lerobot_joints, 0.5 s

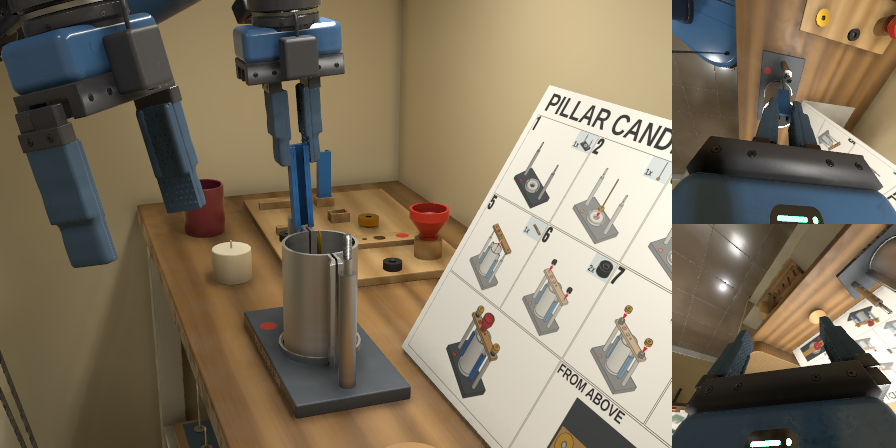R joints 23 -14 139 0 -110 7, 341 -326 1083, 23 -10 -97, 49 87 3, 94. L joints -34 19 96 -3 -112 -46, 469 -38 1053, 6 2 -100, 98 19 7, 19. Torso joints 845. Base. Camera 395 -862 1254, 13 94 -32, 99 -14 0
{"right_j1.pos": 23.0, "right_j2.pos": -14.2, "right_j3.pos": 138.8, "right_j4.pos": 0.1, "right_j5.pos": -110.3, "right_j6.pos": 6.7, "right_grip.pos": 100, "left_j1.pos": -34.5, "left_j2.pos": 18.7, "left_j3.pos": 95.8, "left_j4.pos": -3.1, "left_j5.pos": -112.1, "left_j6.pos": -45.8, "left_grip.pos": 20, "t1.pos": 845.2, "forward.pos": 0.0, "left.pos": 0.0, "turn_left.pos": 0.0}

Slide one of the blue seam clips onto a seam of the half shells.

{"right_j1.pos": 23.0, "right_j2.pos": -14.1, "right_j3.pos": 138.8, "right_j4.pos": 0.1, "right_j5.pos": -110.4, "right_j6.pos": 6.7, "right_grip.pos": 100, "left_j1.pos": -33.1, "left_j2.pos": 20.7, "left_j3.pos": 91.5, "left_j4.pos": -0.3, "left_j5.pos": -112.1, "left_j6.pos": -46.1, "left_grip.pos": 0, "t1.pos": 844.9, "forward.pos": 0.1, "left.pos": -0.1, "turn_left.pos": 0.0}
